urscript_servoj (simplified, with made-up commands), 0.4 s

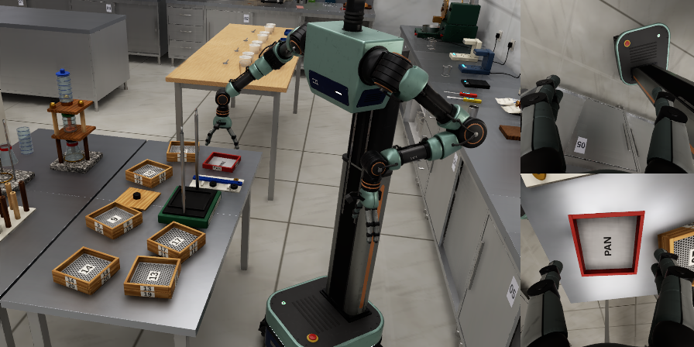R joints -33 64 67 80 -49 16, 211 -657 117, 0 -1 -100, 73 -68 0, 126, tips 0 -75 146, 12 74 147, -12 74 147. L joints -59 23 138 12 -77 92, 122 284 180, 0 0 -100, -27 -96 0, 126, tips 0 75 145, 12 -74 147, -12 -74 147. Torso joints 863. Base. Camera 1144 1344 1085, -44 -77 -45, -88 48 4
right: servoj([-0.5836, 1.1114, 1.1718, 1.4000, -0.8616, 0.2756])
right: rq_move(0)
right: set_thumb([0.000, -0.075, 0.146])
right: set_index([0.012, 0.074, 0.147])
right: set_middle([-0.012, 0.074, 0.147])
left: servoj([-1.0258, 0.4098, 2.4016, 0.2125, -1.3425, 1.6017])
left: rq_move(0)
left: set_thumb([0.000, 0.075, 0.145])
left: set_index([0.012, -0.074, 0.147])
left: set_middle([-0.012, -0.074, 0.147])
set_torso([0.863])
set_base([0.000, 0.000, 0.0000])

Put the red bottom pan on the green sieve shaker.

right: servoj([-0.5931, 1.1171, 1.1813, 1.4043, -0.8558, 0.2835])
left: servoj([-1.0259, 0.4193, 2.3991, 0.2176, -1.3395, 1.6085])
set_base([0.001, -0.002, -0.0013])
